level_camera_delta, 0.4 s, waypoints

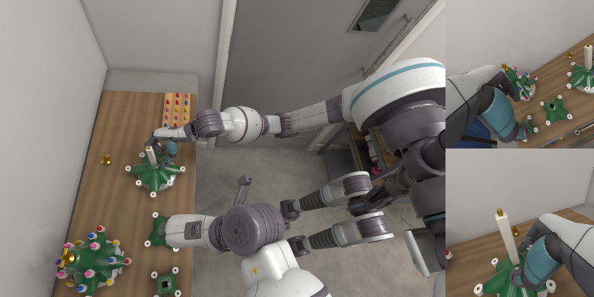R -160 868 391, -36 76 -54, -84 -2 54, 29, tips 21 24 153, 22 92 155, 8 54 91. L -19 659 93, 0 100 0, 100 0 3, 35, tips 22 -20 153, 22 -96 154, 8 -55 93. Base. Camera 995, 9 88 46, 99 -10 0

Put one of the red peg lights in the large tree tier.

R509480513500500500499t500500500i500499500m500500501 L500500500500500500501t499501500i500500500m500500500
